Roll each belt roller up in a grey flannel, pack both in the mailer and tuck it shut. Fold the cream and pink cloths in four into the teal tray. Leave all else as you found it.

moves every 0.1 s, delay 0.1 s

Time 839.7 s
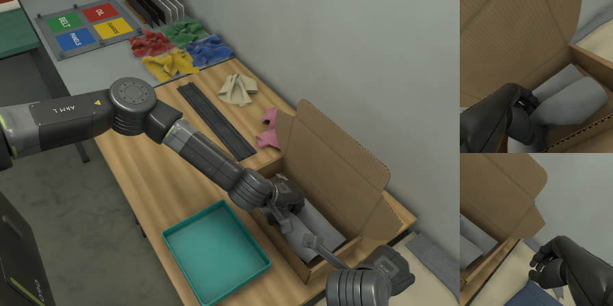C549 R569671318513599510577483562004t515537625i521556625m504556625r488557622l473559610e519628223 L537699369504600503417505444033t516480625i521432626m504433625r488437622l472438609e448625390

hold
hold
L498498501
L498498502
hold
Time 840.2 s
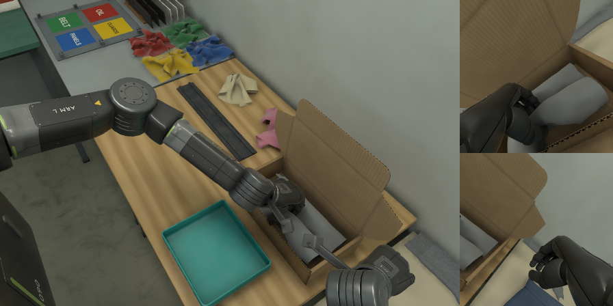C549 R569671318513599510577483562004t515537625i521556625m504556625r488557622l473559610e519628223 L537699370504600503417505444033t516480625i521432626m504433625r488437622l472438609e447625391

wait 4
L498500500499500500500
L498502500
L498502500499500501500
L499501499
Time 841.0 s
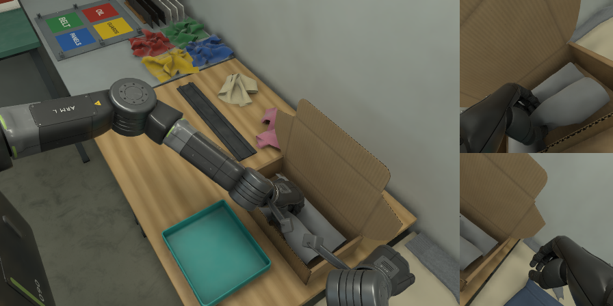C549 R569671318513599510577483562004t515537625i521556625m504556625r488557622l473559610e519628223 L537700370504600502417505444033t516480625i521432626m504433625r488437622l472438609e447626390

L499501499499500501500
L499502500
L498502500
L498502500499500501500
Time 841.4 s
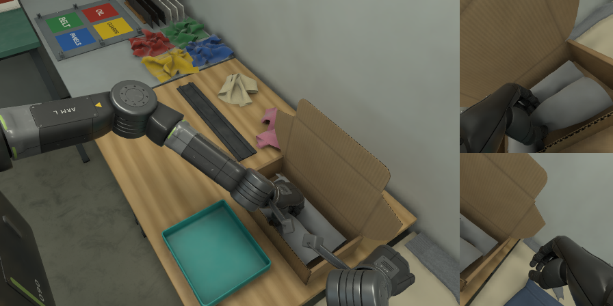C549 R569671318513599510577483562004t515537625i521556625m504556625r488557622l473559610e519628223 L537701369502600501417503444033t516480625i521432626m504433625r488437622l472438609e448627390

L498502500
L499502500
L499498500t500480496i499511498m500505499
Lt500486497i499507498m500503499r500502499
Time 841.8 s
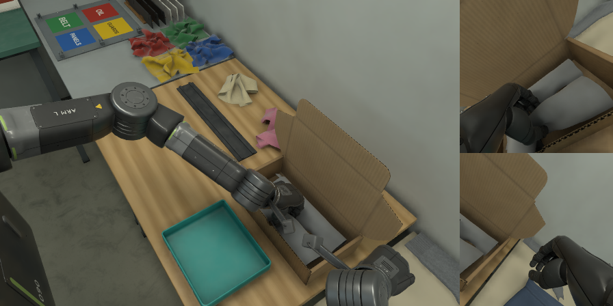C549 R569671318513599510577483562004t515537625i521556625m504556625r488557622l473559610e519628223 L537702369501600501417502444033t516481625i521431626m504433625r488437622l472438609e448627389

Lt500486498
Lt500485497i500509498m501504499l500501500
Lt500483497m501505499r500501500
Lt500482497i500510498
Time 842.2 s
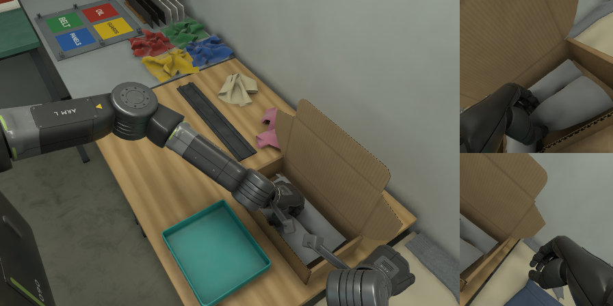C549 R569671318513599510577483562004t515537625i521556625m504556625r488557622l473559610e519628223 L537702369501600501417501444034t516481625i521431626m504433626r488437621l472438609e448627389

Lt500481496
Lt500480496i500511497m500506498r500502499
Lt500479495i500512497
L498499500
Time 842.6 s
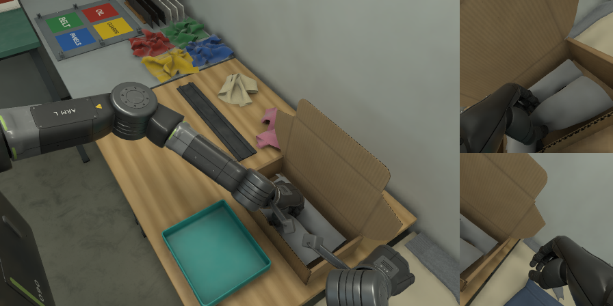C549 R569671318513599510577483562004t515537625i521556625m504556625r488557622l473559610e519628223 L537702369501600501417502444033t516480625i521431626m504433626r488437622l472439609e448627389

Lt500481496i499510497m500505498r500501500l500498500
Lt499489498i499504498m500501499r500497500l500493500
L499500500t499494499i500500499m500498499r500494500l500492500
Lt499495499i500500499r500494500l500492500
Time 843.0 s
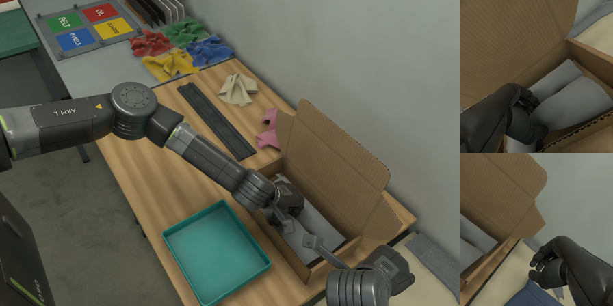C549 R569671318513599510577483562004t515537625i521556625m504556625r488557622l473559610e519628223 L536702369501600501417502444034t516480625i521430626m504432626r487435622l472435610e448627389

Lt499497499i500499499m500497499r500493500l500493500
L499499501i500499500m500497500r500496500
Lt500499499i500497500m500496500r500496500l500495500
Li500498500m500498500r500498500l500498500
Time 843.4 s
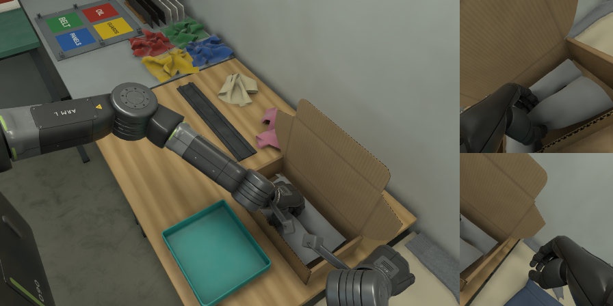C549 R569671318513599510577483562004t515537625i521556625m504556625r488557622l473559610e519628223 L537702369501600501417501444036t515479624i521427625m504428625r487428622l472426610e448628389

L499495501r500499500
L498491501i500501500m500501500
L498486501500500501500t500501500
L498484500t500498500r500504500l500504500
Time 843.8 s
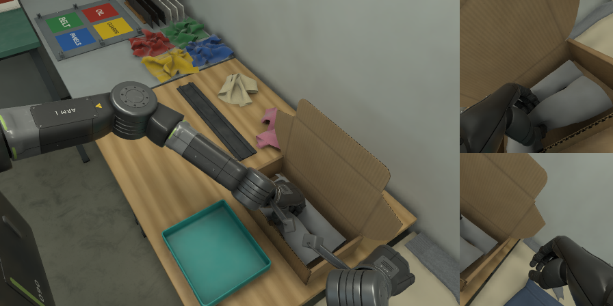C549 R569671318513599510577483562004t515537625i521556625m504556625r488557622l473559610e519628223 L537700370501600501417501444036t515478624i521427625m504427625r487426622l472425610e448626390

L499484501499500501500t501494500i500503500m500501500r500505500l500505500
L498486501t501490498i500505499m500502499
L498490501t500501500i500501500m500501500r500501500l501500500
L498494500t500501500i500501500r500502500l500501500
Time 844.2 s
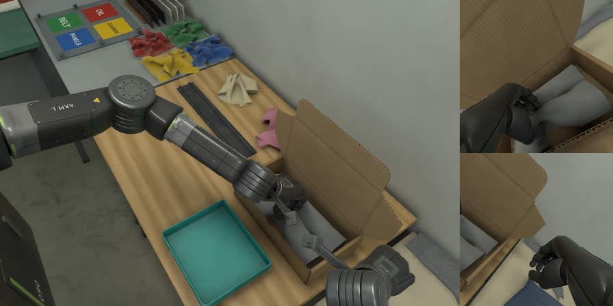C549 R569671318513599510577483562004t515537625i521556625m504556625r488557622l473559610e519628223 L536694370500600500417500444027t516472623i521431625m504428624r487431622l472429610e447623391

L498497500t500493499i500505499m500502500r500503500l500502500
L497497500t500499501i500503500m500503500r500504500l500504500
L496497500t500499501i500504500m500504500
L496497500t499500502i500502501m500504501r500504500l500504500
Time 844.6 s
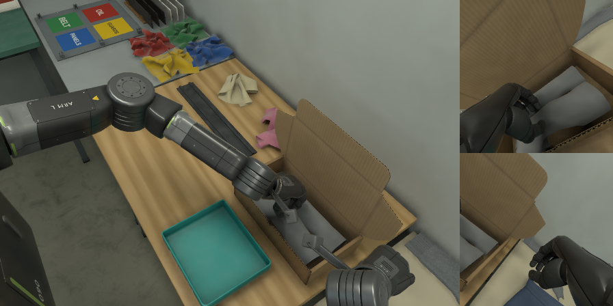C549 R569671318513599510577483562004t515537625i521556625m504556625r488557622l473559610e519628223 L536693370500600500417500444023t515470623i521433625m504431625r487434622l472432610e447623392

L497497500i500503500m500504500l500504500
L497497500t500496500i500504500m500505500r500505500l500505500
L497498500t500495500i500505500m500505500
L497498500m500505500
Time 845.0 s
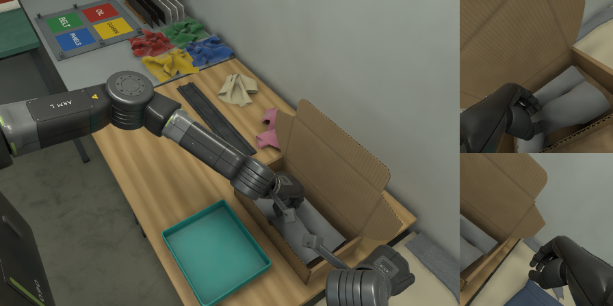C549 R569671318513599510577483562004t515537625i521556625m504556625r488557622l473559610e519628223 L535693369500600500417500444017t515469625i521437625m504436625r487439622l472437610e447623393

Lt500498499i500501500m500501500
Lt501491497i500504499m500502499
Lt500498500i500501500m500501500r500502500l500503500
L498499500t500498500i500504500m500504500r500503500
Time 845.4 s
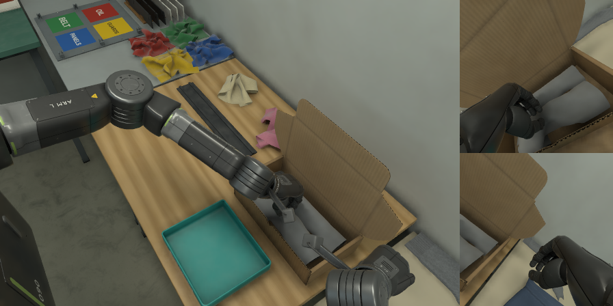C549 R569671318513599510577483562004t515537625i521556625m504556625r488557622l473559610e519628223 L535693369500600500417500444007t516462623i521441625m504439625r487440622l472438610e446623393

Lt499501501
Lt500496499m500501500
Lt500500501m500501500
Lt500497499i500502499
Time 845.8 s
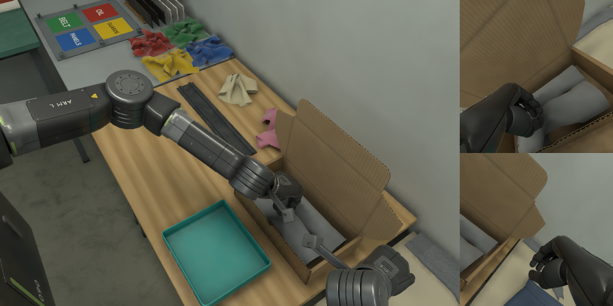C549 R569671318513599510577483562004t515537625i521556625m504556625r488557622l473559610e519628223 L535693369500600500417500444003t515461624i521444625m504442625r487443622l472441610e446623393

Lt500502500i500499500
Lt500502500i500499500m500501500
Li500499501
Lt500501501
hold
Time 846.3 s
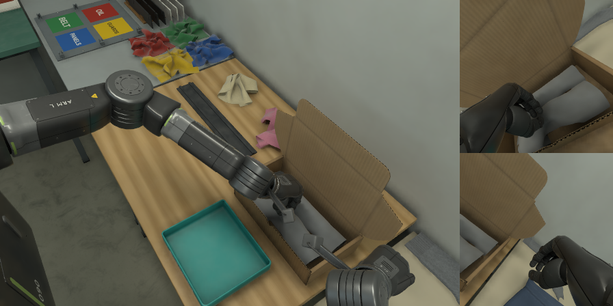C549 R569671318513599510577483562004t515537625i521556625m504556625r488557622l473559610e519628223 L535693369500600500417500444004t515463624i521444626m504443625r487443622l472441610e446623393

L499502499
L499505499
L500507499
L500506499
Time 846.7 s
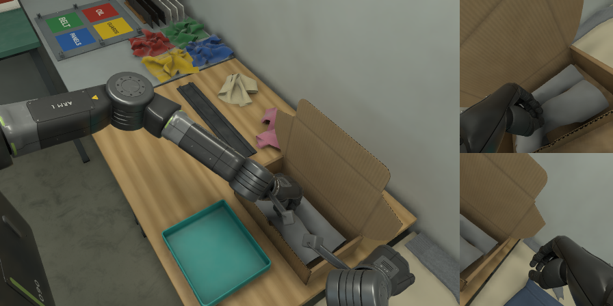C549 R569671318513599510577483562004t515537625i521556625m504556625r488557622l473559610e519628223 L535695369500600500417500444004t515463625i521444626m504443625r487443622l472441610e447624392

L500505499
L499503499
hold
hold
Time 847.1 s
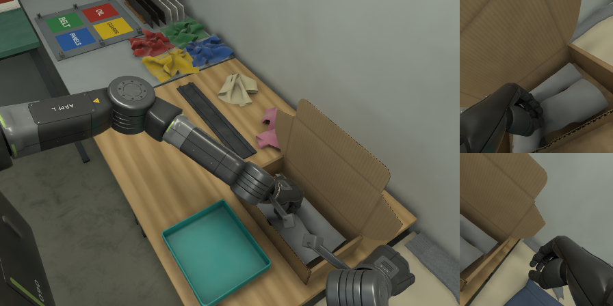C549 R569671318513599510577483562004t515537625i521556625m504556625r488557622l473559610e519628223 L535697369500600500417500444004t515463625i521444626m504443625r487443622l472441610e447625391

hold
L499500500
L499502500
L499503500e503498497
L498503501e502499498
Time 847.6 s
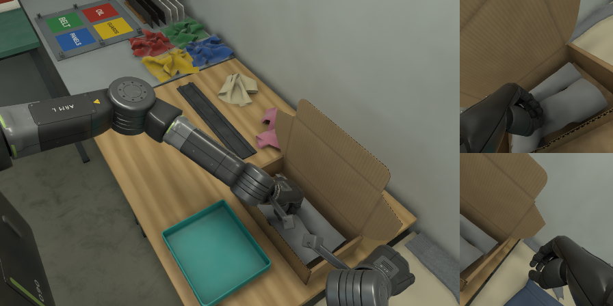C549 R569671318513599510577483562004t515537625i521556625m504556625r488557622l473559610e519628223 L535697368500600500417500444004t515463625i521444625m504444625r487443622l472441610e447625391

L498499500e499502500
Li500499500
hold
L499499501
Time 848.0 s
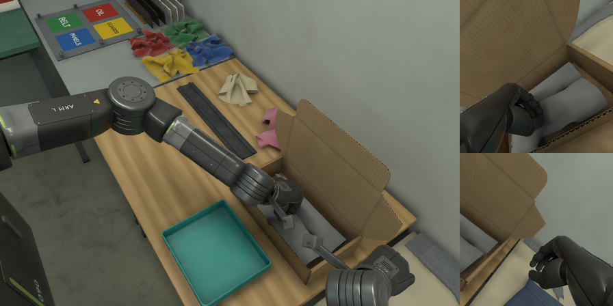C549 R569671318513599510577483562004t515537625i521556625m504556625r488557622l473559610e519628223 L535697368500600500417500444004t515463625i521444625m504444625r487443622l472441610e447625391

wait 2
Lm500500501
L499499501
L500500501
L501500502
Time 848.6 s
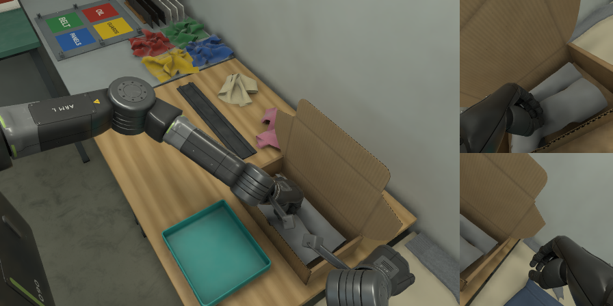C549 R569671318513599510577483562004t515537625i521556625m504556625r488557622l473559610e519628223 L535697369500600500417500444004t515463625i521444625m504444625r487443622l472441610e447625391

L502500502m500499500
L502500503
L503500503
L503499504
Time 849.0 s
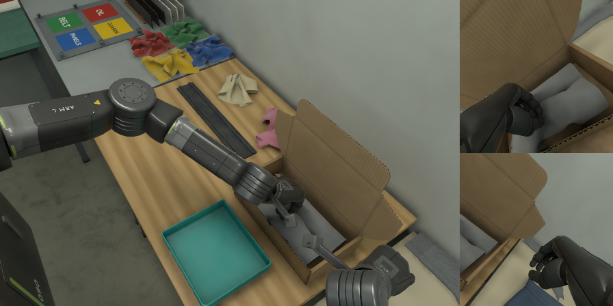C549 R569671318513599510577483562004t515537625i521556625m504556625r488557622l473559610e519628223 L537698370500600500417500444004t515463625i521444625m504444625r487443622l472441610e448626390

L503499503
L504499503
L504500504
L504500504
